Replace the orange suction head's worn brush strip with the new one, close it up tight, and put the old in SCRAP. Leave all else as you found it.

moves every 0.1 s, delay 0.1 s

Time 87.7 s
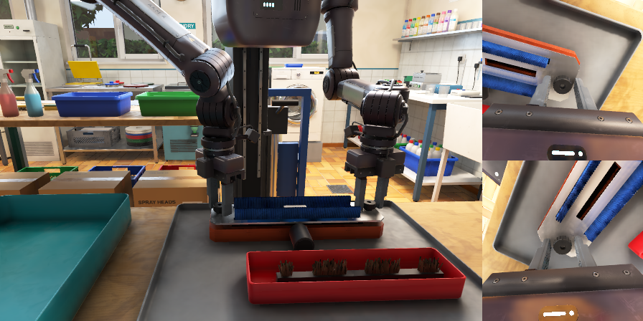C517 R489578403500600500565500424038e431460410 L570578406500600500597500522038e576517493

hold
hold
hold
hold
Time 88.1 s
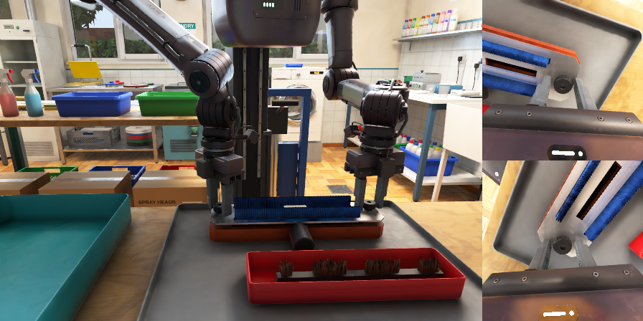C517 R488578403500600500564500424028e431460410 L570578406500600500597500522028e575517493

hold
hold
hold
R501499501500524500500 L500500501500524500500
R501499501500547500500 L500500501500547500500
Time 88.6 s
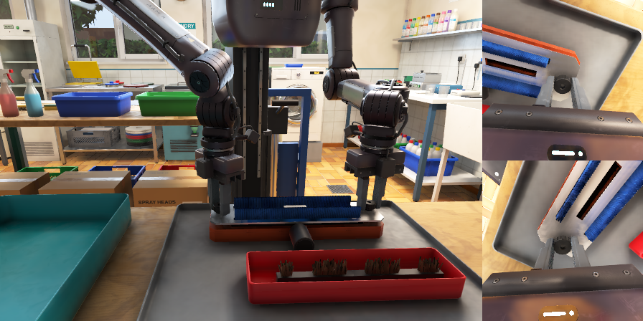C517 R488578403500600500553500415027e431461410 L570578406500600500600500508027e576517493

R501499501500554500500 L500500501499554500500
R501499501500554500500 L500500501499555500500
R501499501500555500500 L500500501500555500500
R501499501500555500500 L500500501500555500500
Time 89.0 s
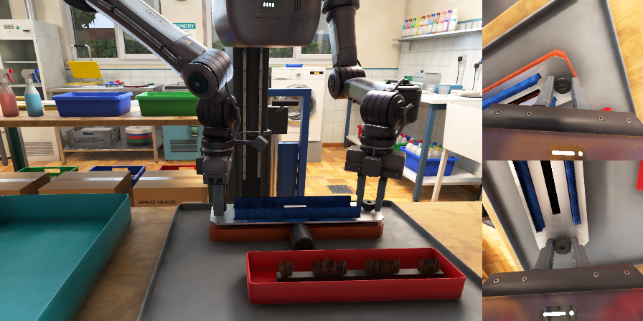C517 R488578403500600500473500404027e428464413 L570578406500600500574500432027e579515487

R501499501500555500500e499505502 L500500501499555500500e511494489
R501499501500555500500 L500500501499556500500e507497494
R501499501500555500500 L500500501500556500500e503498497
R501499501500555500500 L500500501500555500500e505497496
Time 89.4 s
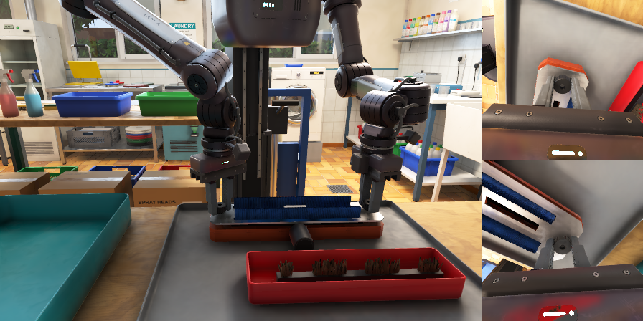C517 R488578403500600500410500456027e427467414 L570578406500600500498500400027e582513485

R501499501500554500500 L500500501499554500500
R501499501500555499500 L500500501499555500500
R501499501500555499500 L500500501499555500500e522489486
R501499501500555499500 L500500501500555500500
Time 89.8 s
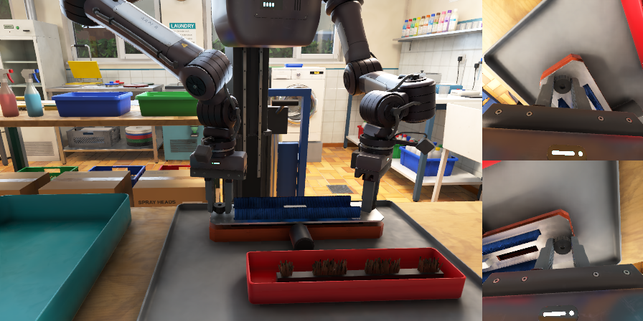C517 R488578403500600500407500537027e426470417 L570578406500600500425500434027e589510480

R501499501500555499500 L500500501500555500500
R501499501500555500500 L500500501500555500500
R501499501500555500500e500504502 L500500501500554500500e514490492
R501499501499555500500 L500500501500554500500
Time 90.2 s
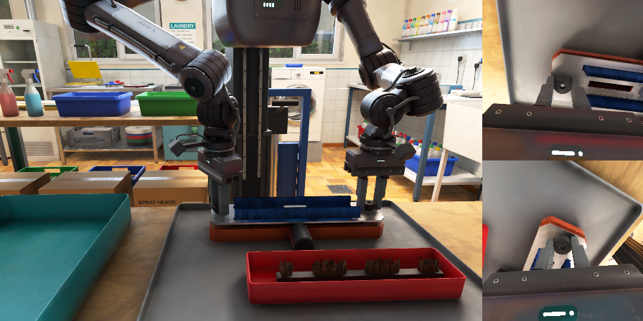C517 R488578403500600500465500594027e425472419 L570578406500600500401500511027e597505476

R501499501499555500500 L500500501500555500500
R501499501500554500500 L500500501500555500500
R501499501499555500500 L500500501500555500500e509490492
R501499501499555500500 L500499501500554500500e512484488
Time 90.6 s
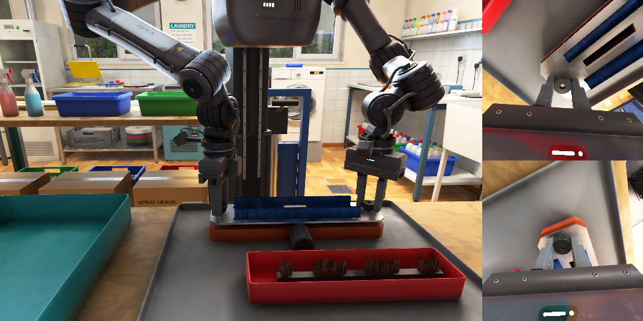C517 R488578403500600500546500589027e424475421 L570578406500600500442500582027e603500473

R501499501499555500500 L500499500500555500500e519472481
R501499501499551500511 L500499500500551500511e518467478
R501499501499532500500 L500500501500531500500
L500500501500511500500
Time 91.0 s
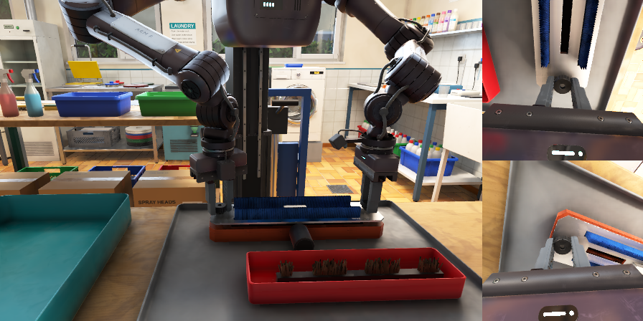C517 R488578403500600500592500539027e424477423 L570578406500600500507500600027e610490466

hold
R500499501500500500500
R500499501500500500500
R500499501499496500500 L500498501500495500500e500496496
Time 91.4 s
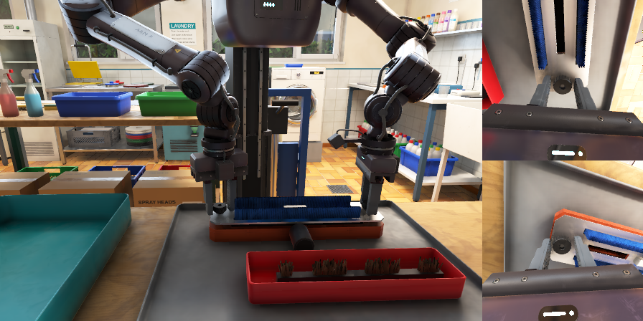C517 R489578403500600500592500538038e424477423 L570578406500600500509500600038e609490466

R500499502500477500500 L501498501500476500500e500498498
R500499502500456500500 L501499501500456500500
R500500501500447500500e504493493 L501500502500447500500
R500500501500445500500 L500499502500445500500
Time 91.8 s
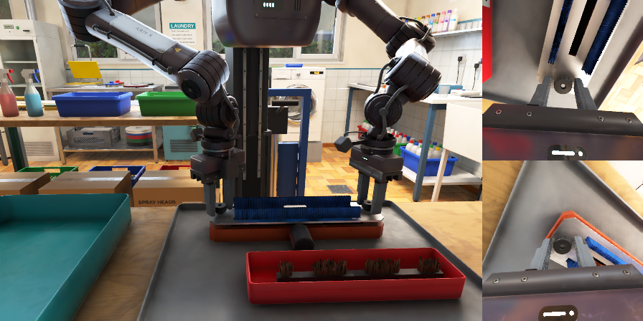C517 R488578403500600500559499581038e424475421 L570578406500600500454500589038e609491467

R500499501499445500500 L501499501499445500500
R500499502499445500500 L500500501499446500500
R501499501500445500500 L500500502500445500500
R501499501500445501500 L500499501500445500500
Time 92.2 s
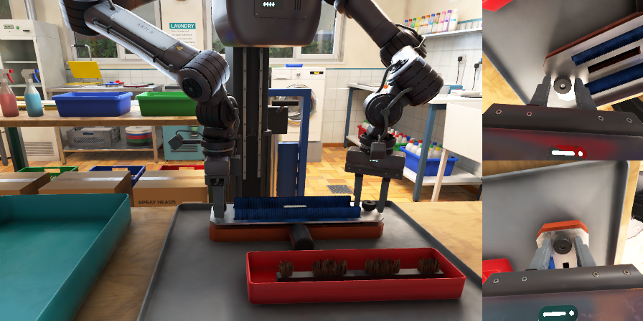C517 R488578403500600500479500598038e425473419 L570578406500600500403500526038e606496470

R500499501499445500500e505493492 L501499501500445500500e489512506
R500499501499445500500 L501499501500445500500
R500499501500445500500 L500500502500446500500
R501499502500446500500 L500499502500446500500
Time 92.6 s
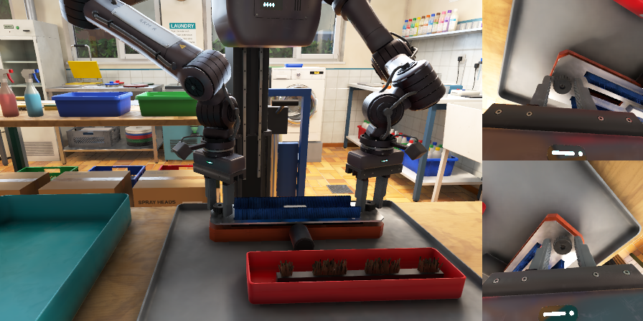C517 R488578403500600500413500550038e426470417 L570578406500600500416500446038e602501473

R500499501500446500500 L500499502500445500500
R500499501500445500500 L500499501500445500500e486510507
R501499501499445500500 L501500501500446500500
R501499502499445500500 L500500502500446500500
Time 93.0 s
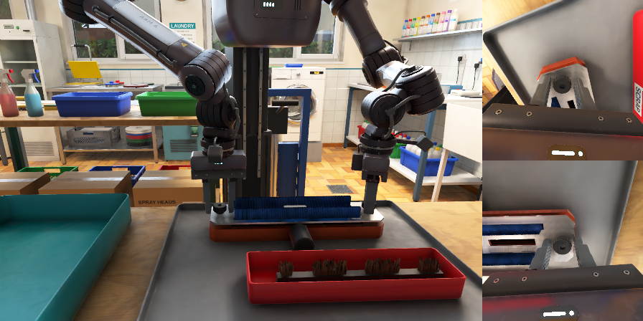C517 R488578403500600500405500469038e427468415 L570578406500600500484500401038e596505477

R500499501500445500500e506493493 L501499502500445500500
R500500501500445500500 L500499500499445500500e474515513
R501499501500445500500 L500499500499445500500e465519520
R500499502500446500500 L500500503500446500500
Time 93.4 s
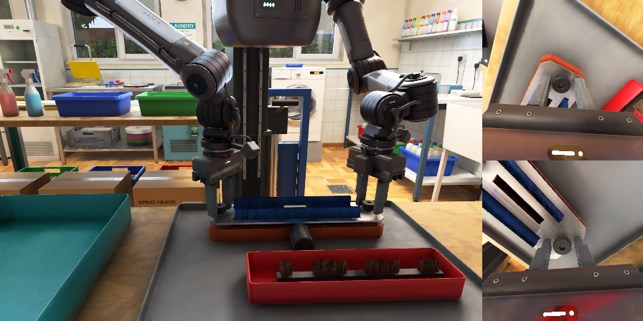C517 R488578403500600500459500409038e428465413 L570578406500600499563500422038e585512483

R500499501500446500500 L501499503500446500500
R501499501499445500500 L501499501500445500500
R501499501499445500500e508492493 L501499501500445500500
R501499501500449501500 L501499501500450500500
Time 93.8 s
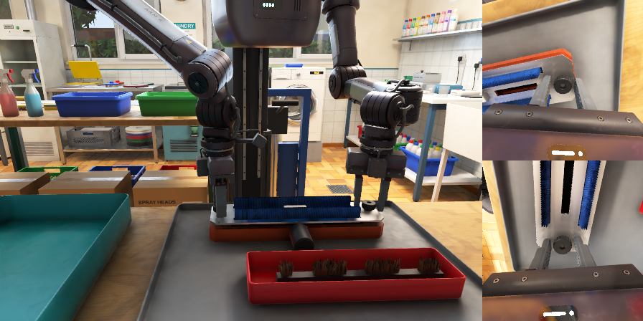C517 R488578403500600500540500408038e430462411 L570578406500600500600500495038e578516490

R501499501500468500500 L500499501500470500500
R500500502500489500500 L500499501499490500500
hold
R500499501500500500462 L500500501500501500462
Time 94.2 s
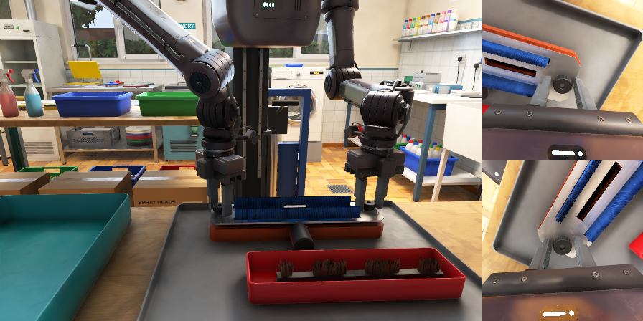C517 R488578403500600500565500424038e431460410 L570578406500600500597500523038e576516492

hold
hold
hold
L501499502
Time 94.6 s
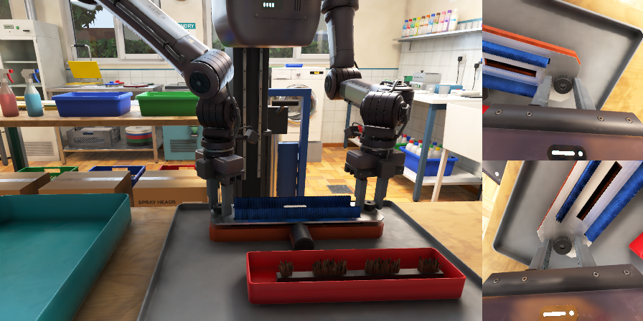C517 R488578403500600500565500424030e431460410 L570578406500600500598500522027e577516492

hold
hold
hold
R500499501500524500500 L500499502500523500500
R500499501500547500500 L500499501499546500500
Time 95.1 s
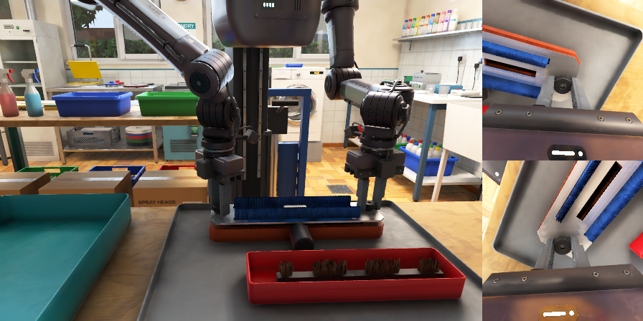C517 R488578403500600500561500421026e431461410 L570578406500600500598500518026e577516491

R501499501500554500500 L500499501499554500500
R501499501500554500500 L500499501500555500500
R501499501500555500500 L501499501500555500500
R501499501500555500500e499505502 L501499501499555500500e509495491
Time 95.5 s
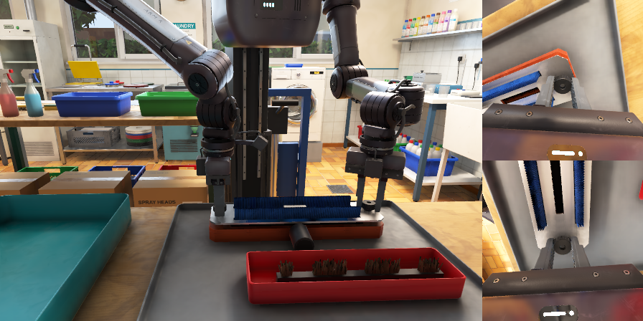C517 R488578403500600500484500401026e428465413 L570578406500600500580500440026e582514485

R501499501500555500500 L501499501499555500500e505497496
R501499502500555500500 L501499501499554500500
R501499502500555500500 L501499501499555500500e517491487
R501499502500555500500 L501499501499555500500
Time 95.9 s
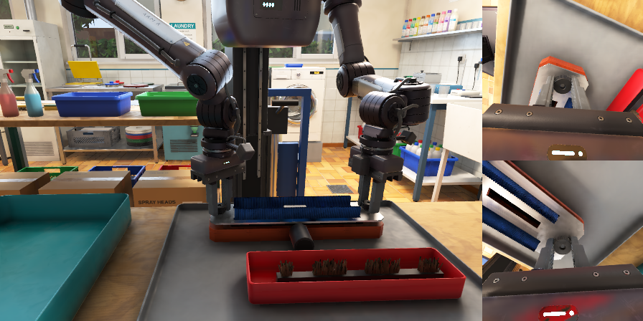C517 R488578403500600500416500446026e427467415 L570578406500600500509500400026e586512482

R501499502500555500500 L501499501499554500500
R501499502500555500500 L501499501499554500500
R501499502500555500500 L501499500499555500500
R501499501500555500500e500505503 L501499500499555500500e515489490
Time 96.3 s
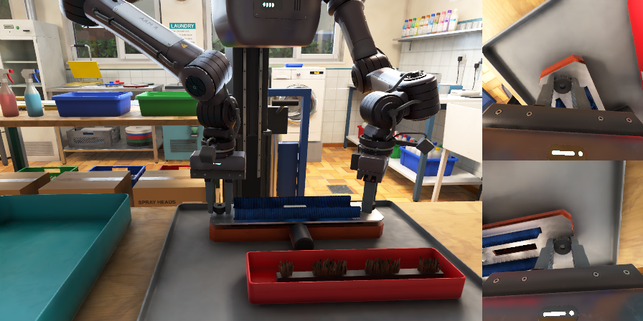C517 R488578403500600500404500527026e426470417 L570578406500600500432500426026e595506477

R501499501500555500500 L501499500499555500500
R501499501500555500500 L500499500499555500500
R501499501500555500500 L500499500499555500500
R501499501500554500500 L500499500499554500500e510490492
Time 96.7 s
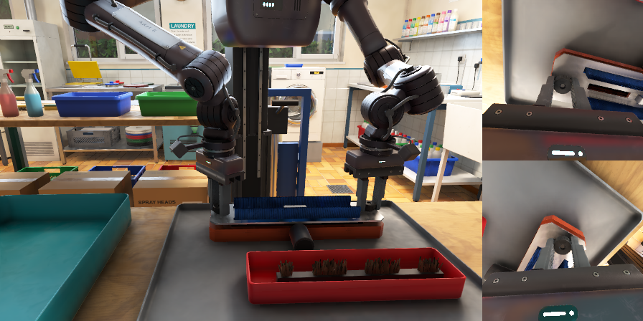C517 R488578403500600500456500590026e425473419 L570578406500600500400500502026e601502474

R501499501500554500500e500504502 L500499500500554500500
R501499501500555500500 L500499500500555500500
R501499501500555500500 L500499500499555500500
R501499501500555500500 L500499500499555500500
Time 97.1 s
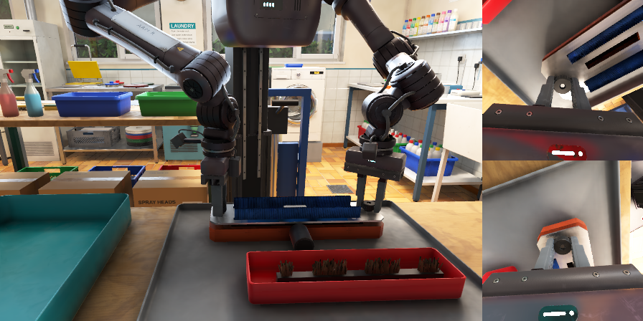C517 R488578403500600500536500593026e424475421 L570578406500600500434500575026e605497471

R501499501499555500500 L499499500500555500500e513476483
R501499501499552500512 L499499500500551500512e515467478
R501499501500532500500 L500499501500531500500
R501499501500511500500 L500499501500511500500
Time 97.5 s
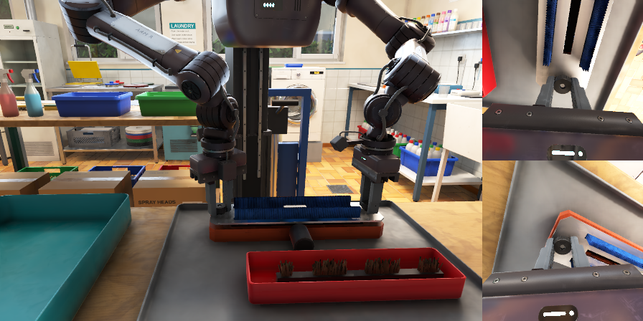C517 R488578403500600500591500542026e424478423 L570578406500600500504500600026e611487464

hold
hold
hold
R500499502499496500500 L500499502500496500500e500496497
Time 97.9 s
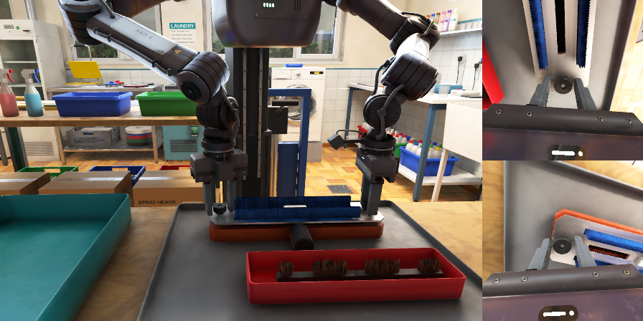C517 R489578403500600500592500538038e424478423 L570578406500600500508500600038e611487464

R500499501499477500500 L500499501500477500500e500495497
R500500501500456500500 L501499501500456500500
R500499501500447500500e504492492 L501499501500446500500
R500499502500445500500 L500500502500445500500
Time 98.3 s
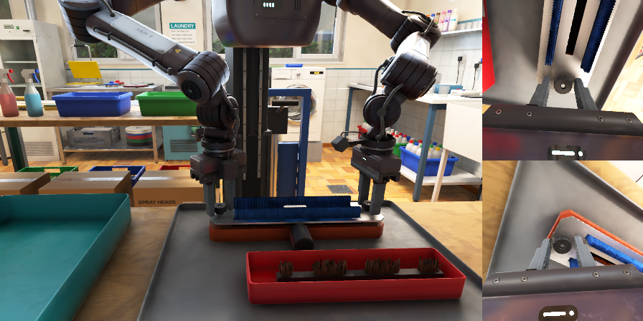C517 R488578403500600500567500574038e424475421 L570578406500600500464500593038e610488465

R500499501500445500500 L500499502499445500500
R500500502500445501500 L500499502499445500500
R501499501499445500500 L501500502500446500500
R501499501500445500500 L501500501500446501500
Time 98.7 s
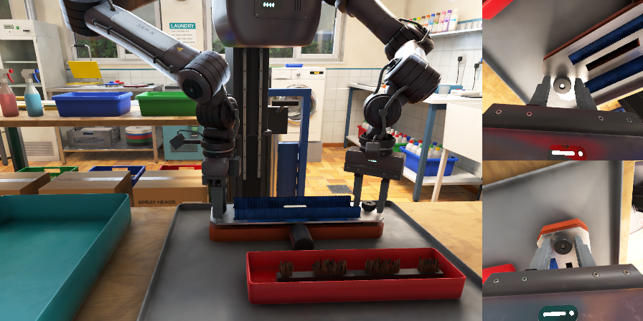C517 R488578403500600500489500599038e425473419 L570578406500600500407500536038e608493468

R500499501500445500500 L500499501500445500500
R500499501500445500500e504493493 L500499501500445500500
R500499501499445500500 L500500501500445500500
R501499501499446500500 L501500502500445500500
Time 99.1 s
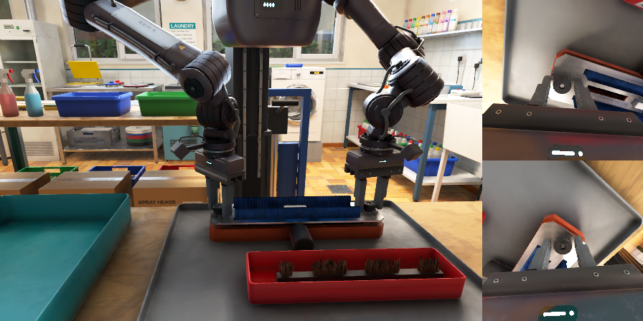C517 R488578403500600500419500559038e426470417 L570578406500600500411500455038e605498471

R500499502500445500500 L500499502500445500500e489511507
R501499501500445500500 L500499502500445500500
R501499501500445500500 L500499501500445500500
R500499501500445500500e506493493 L500499501500445500500
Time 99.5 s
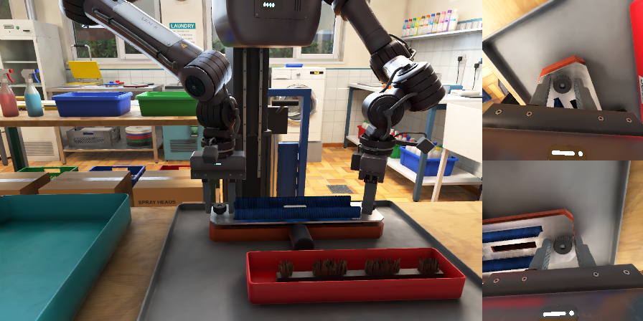C517 R489578403500600500402500480038e427468415 L570578406500600500474500403038e600502474

R500499501500445500500 L500499501500446500500e483512508
R501499501499445500500 L501500502500446500500
R501499502499445500500 L501500502500445500500
R500499502500445500500 L500499500499445500500e473515513
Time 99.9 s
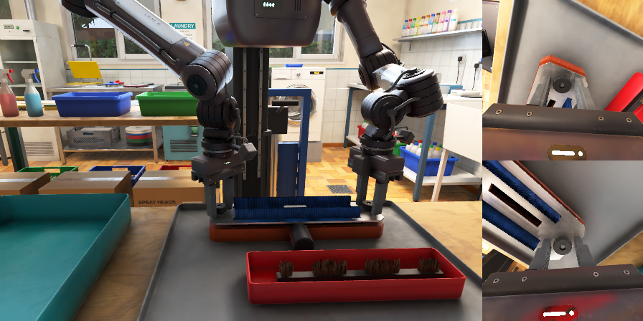C517 R489578403500600500450500413038e428465413 L570578406500600500554500416038e593508479

R500499501500446500500 L500499501500446500500e464519521
R500499501500446500500 L500500503501446500500
R500499501500445500500 L501499502500445500500
R501500501500449500500e508493493 L501499501499449499500
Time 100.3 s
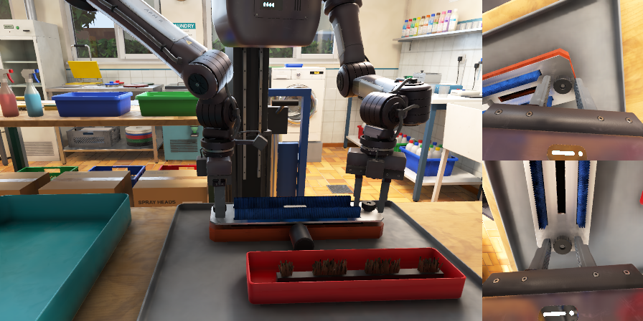C517 R488578403500600500530500405038e430462411 L570578406500600500599501484038e580514487

R501499501500468500500 L501499501500469500500
L501499501500490500500
hold
R501499501499500500462 L500499501499501500462
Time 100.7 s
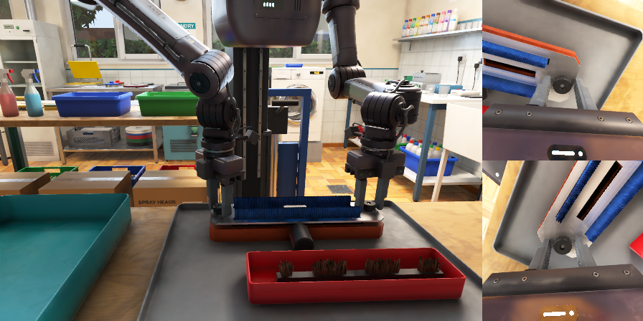C517 R488578403500600500564500423038e431461410 L570578406500600500597500523038e578515489

hold
L500499502500500500500
hold
R500500501
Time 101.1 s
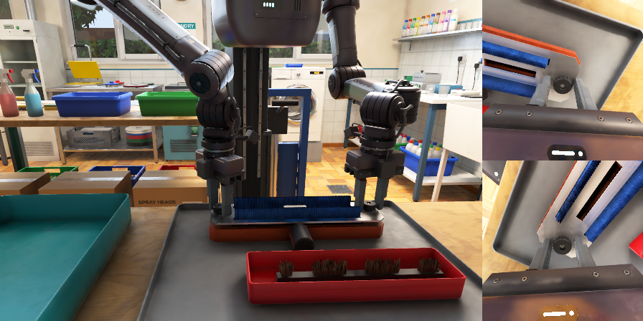C517 R488578403500600500564500423027e431461410 L570578406500600500597500522033e578515489

hold
hold
hold
R500500501500523500500 L501499501500523500500
R500500501500547500500 L500499501500547500500
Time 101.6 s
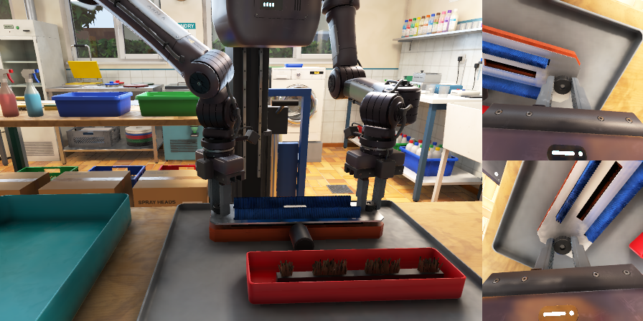C517 R488578403500600500561500421027e431461410 L570578406500600500598500518026e579515488

R500500501500554500500 L500499501500555500500
R500500501500554500500 L500499501500555500500e511494489
R500500501500555500500 L500499501500555500500e505497495
R500500501500555500500 L500499501500555500500e502499498
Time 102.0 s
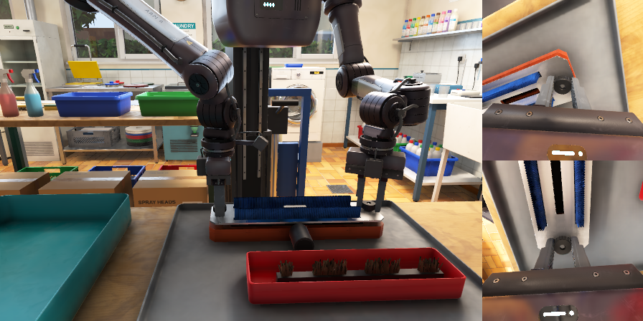C517 R488578403500600500484500401027e429465413 L570578406500600500580500440026e583513485

R500500501500555500500 L500499501499555500500e504498496
R500500501500555499500 L500499501499555500500
R501500502500555499500e499505503 L500499501499555500500
R501500502500555500500 L500499501499555500500
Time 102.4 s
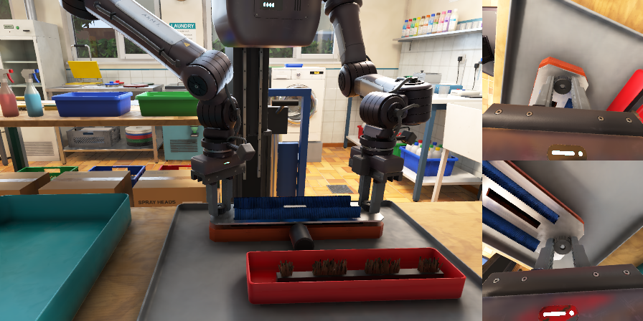C517 R488578403500600500416500446027e427467415 L570578406500600500509500400026e588511481

R501500502500555500500 L500499501499555500500e519489488
R501500502500555499500 L500499501499554500500
R501500502500555499500 L500499501500554500500
R501500502500555499500 L500499501500554500500
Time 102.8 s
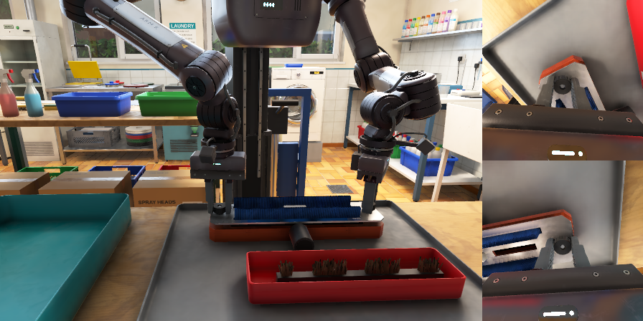C517 R488578403500600500404500527027e426470417 L570578406500600500432500427026e596506477

R501500502500555499500 L500499501500555500500
R501500502500554500500e500505502 L500499501500555500500e510490492
R501500501500555500500 L500499501500555500500
R501500501500555500500 L500499501500555500500
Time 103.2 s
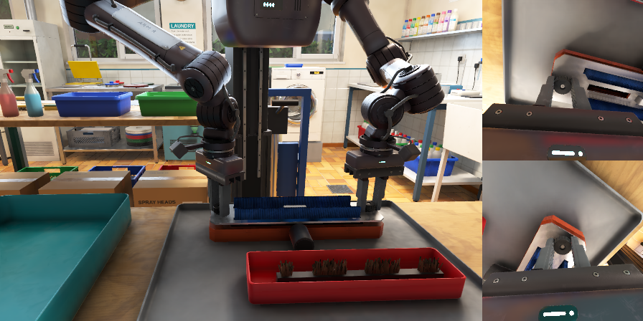C517 R488578403500600500455500589027e425473419 L570578406500600500400500501026e602501473

R501500501499555500500 L500499501500555500500
R501500501499555500500 L501499501500555500500
R501500501499555500500e500505502 L501499501500555500500e506490493
R501500501500556500500 L500499501500555500500e508486490
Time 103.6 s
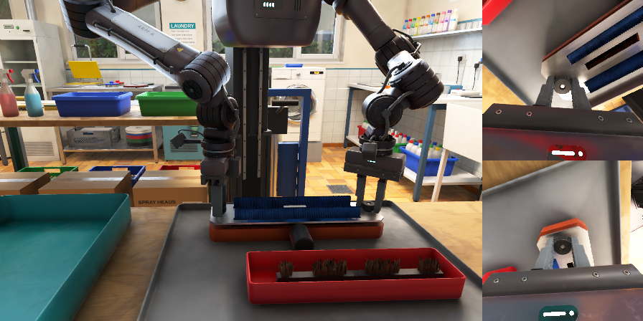C517 R488578403500600500535500594027e424475421 L570578406500600500433500575027e606496470

R501500501500556500500 L500499501500556500500e513474482
R501500501500554500500 L501499501500554500500e514466478
R501500501499543500500 L502499501499542500500e510470481
R501500501499531500500 L502499501500530500500e505477486
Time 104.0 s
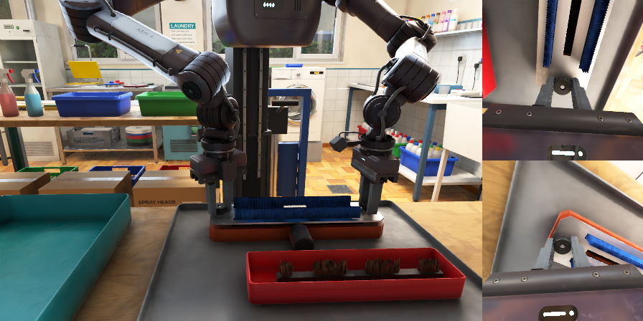C517 R488578403500600500591500541027e424477422 L570579406500600500506500600027e611485463

R501500501500526500500 L501499501500526500500e501480487
R501500501500525500500 L500499501499525500500e500468481
R500500501500522500500 L501499501499521499500e496465478
R500500501500513500500 L501499502500513499500
